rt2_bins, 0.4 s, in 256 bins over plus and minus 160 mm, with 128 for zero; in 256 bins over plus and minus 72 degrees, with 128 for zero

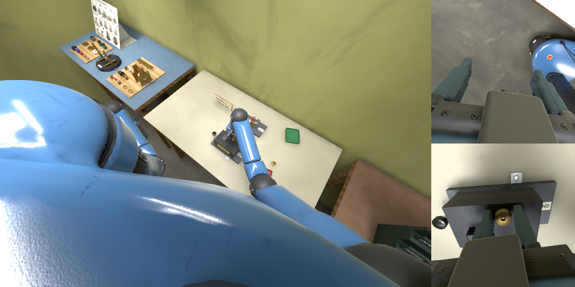R 492 72 96, 0 0 -100, -19 -98 0, 33. L 300 596 123, 0 0 -100, 0 -100 0, 94. Base. Camera 87 23 855, 40 16 -90, 38 -93 0

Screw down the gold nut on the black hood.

0 128 128 128 128 128 213 164 128 128 128 128 128 128 0 128 128 128
